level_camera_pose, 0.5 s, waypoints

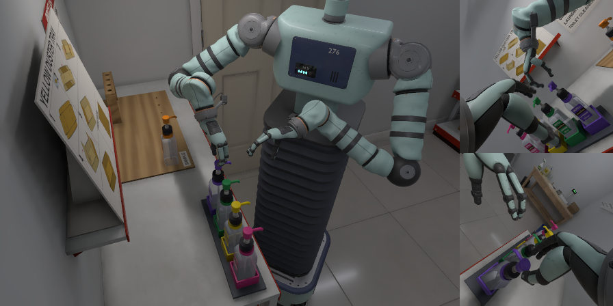R -25 642 731, -2 100 -1, 46 0 -89, 34, tips 12 16 105, 18 62 105, 4 63 105. L 105 653 756, -48 83 -28, 75 55 37, 81, tips 13 10 103, 18 -89 104, 4 -90 105. Base. Camera 879, 1 65 76, 100 -1 0
R494661433498600499546500411034t500500500i500500500m500500500 L526663439452583472575555537081t500500500i500500500m500500500 B500500500

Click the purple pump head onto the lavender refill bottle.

R494667433498600499546500411020t501507499i500495499m500497499 Li500501500
